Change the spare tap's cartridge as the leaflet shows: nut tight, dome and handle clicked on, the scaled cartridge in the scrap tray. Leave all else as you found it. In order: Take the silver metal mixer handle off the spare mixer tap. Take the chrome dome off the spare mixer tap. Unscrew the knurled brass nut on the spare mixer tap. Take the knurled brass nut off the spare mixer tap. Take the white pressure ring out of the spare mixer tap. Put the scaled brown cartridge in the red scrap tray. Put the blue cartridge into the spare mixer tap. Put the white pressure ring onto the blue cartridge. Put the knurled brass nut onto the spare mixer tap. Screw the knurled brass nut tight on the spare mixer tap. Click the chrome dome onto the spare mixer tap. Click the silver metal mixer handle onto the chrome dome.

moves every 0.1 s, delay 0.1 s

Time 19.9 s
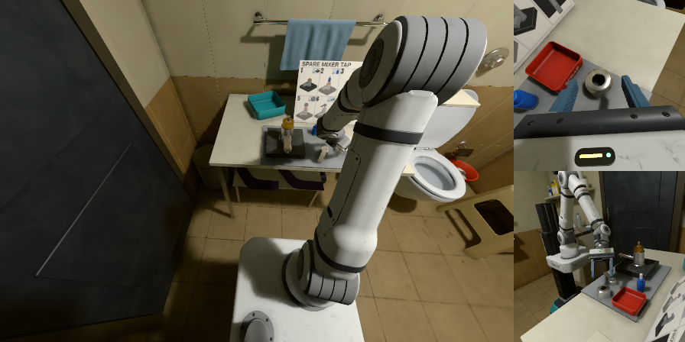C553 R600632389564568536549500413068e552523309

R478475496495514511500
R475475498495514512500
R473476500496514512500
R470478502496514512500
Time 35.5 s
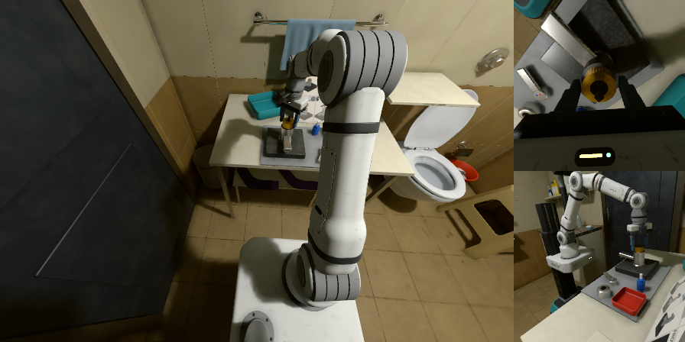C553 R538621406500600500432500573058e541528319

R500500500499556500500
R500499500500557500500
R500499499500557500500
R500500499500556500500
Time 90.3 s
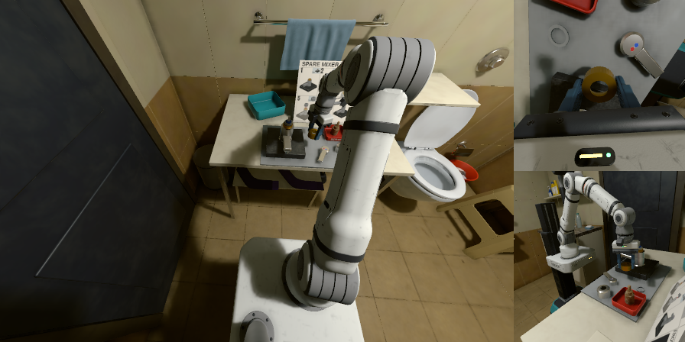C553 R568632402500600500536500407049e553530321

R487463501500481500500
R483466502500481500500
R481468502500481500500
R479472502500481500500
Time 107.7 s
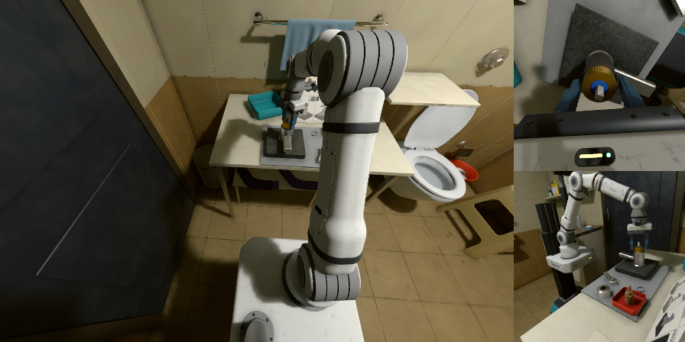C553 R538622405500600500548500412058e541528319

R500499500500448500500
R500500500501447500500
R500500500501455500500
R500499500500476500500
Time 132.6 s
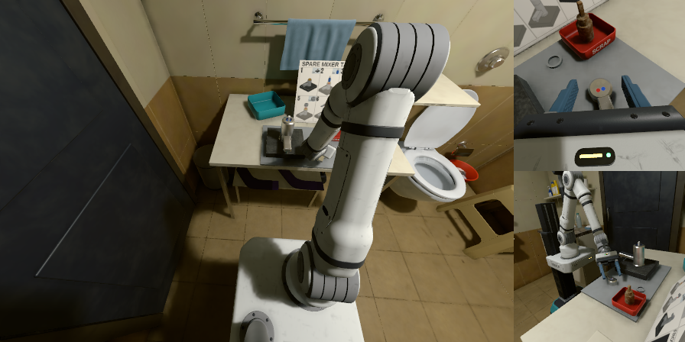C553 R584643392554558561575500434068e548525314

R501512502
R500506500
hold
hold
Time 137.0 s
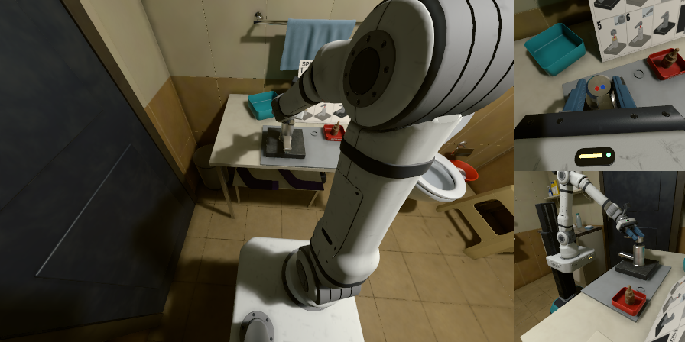C553 R538607407525558577595500469041e537515290

R500505500
R500506500
R500506500
R500505500
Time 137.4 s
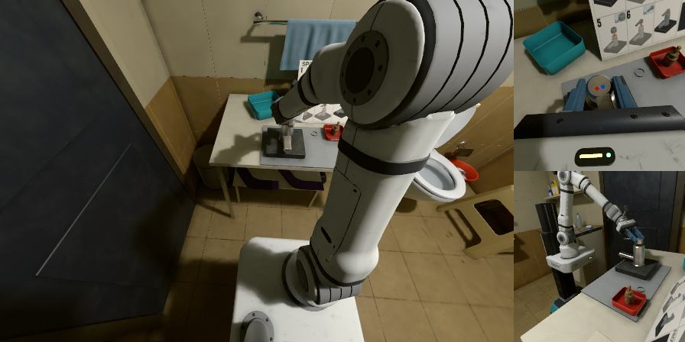C553 R538609407525558577595500469041e537515291

R500505500
R500505499
R500507499
R500509499
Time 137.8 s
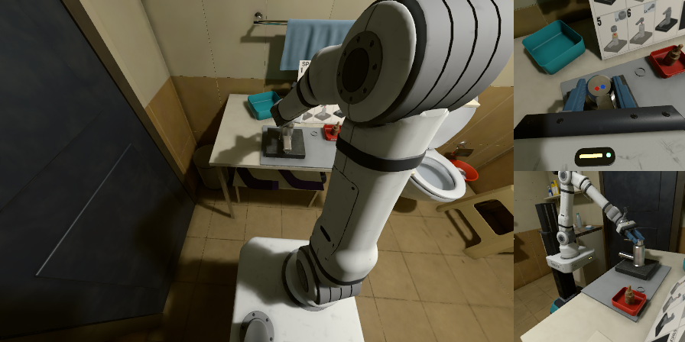C553 R538611407525557578595500469041e537516293

R500511499
R500513500
R500513499
hold
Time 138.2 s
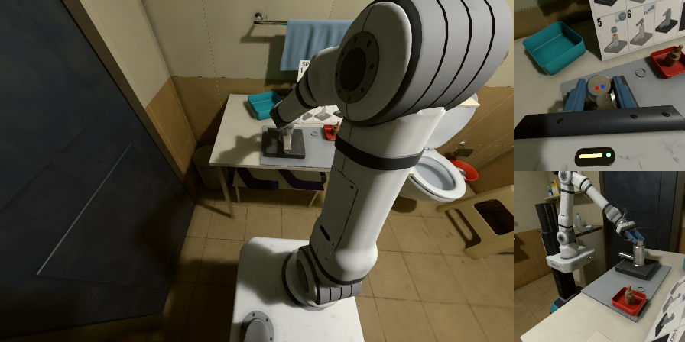C553 R538611408525556579595500469041e536516294

hold
hold
R500503499
R500498499
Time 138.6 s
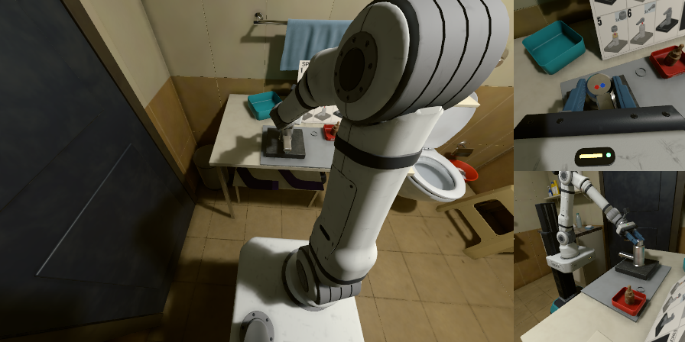C553 R538612408525556579595500469041e536516294

R500497499
hold
hold
R500499499500500500500
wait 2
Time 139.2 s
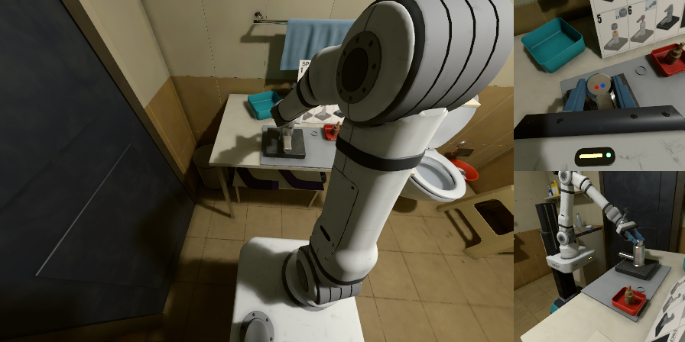C553 R538612407525558577595500470041e537516293

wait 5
R500499500500500500511
hold
hold
R500501499
R500501499
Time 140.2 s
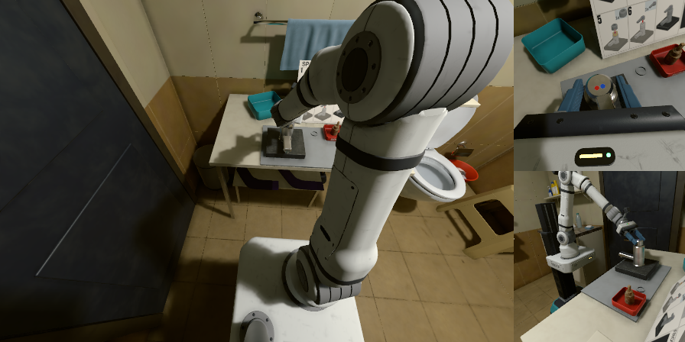C553 R538611407525558577595500470052e537516293

R499494497
R498482494
R497473489500501500500
R496468485500501500528
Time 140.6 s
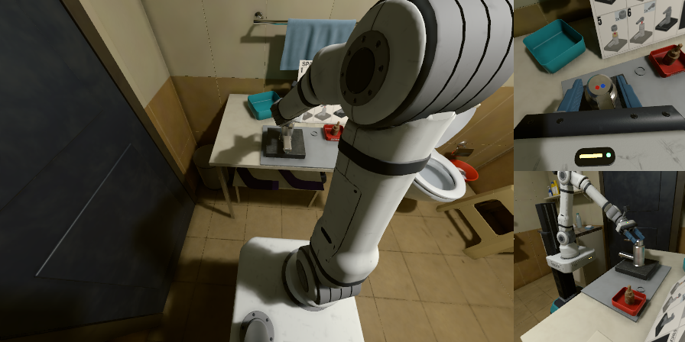C553 R538608406525558577595500470052e537515290

R495469482
R494471479
R494477481
R495482484
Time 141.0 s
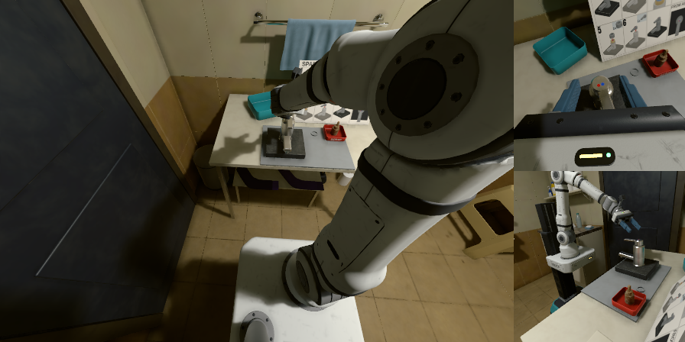C553 R536595399525558577595500469065e539512276

R496488490
hold
hold
hold
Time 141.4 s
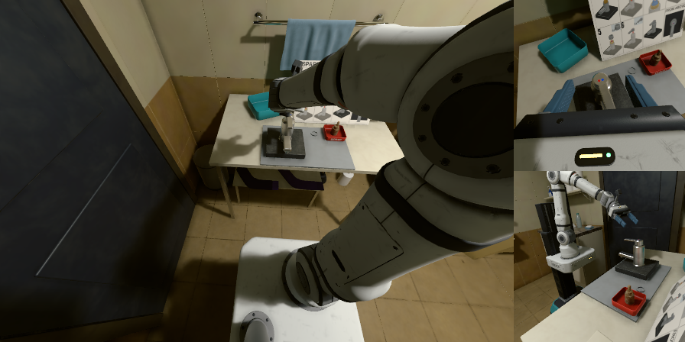C553 R534590394525558577595500469080e540511270

hold
hold
hold
hold
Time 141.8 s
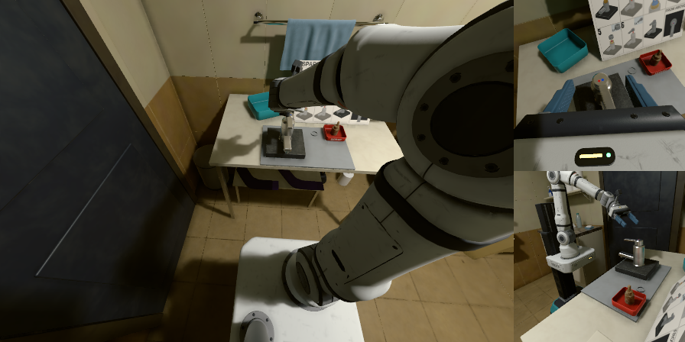C553 R534590394525558577595500469080e540511270

hold
hold
hold
hold
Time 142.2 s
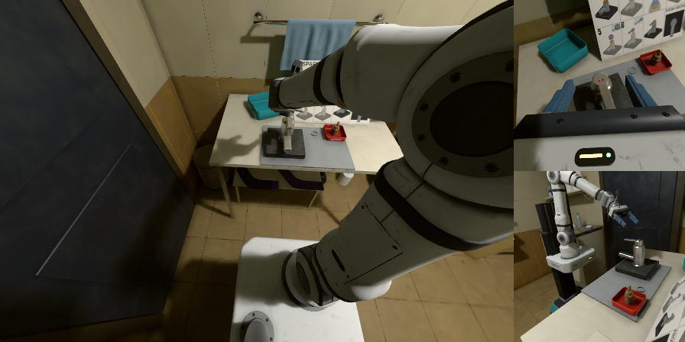C553 R534590394525558577595500469080e540511270

done
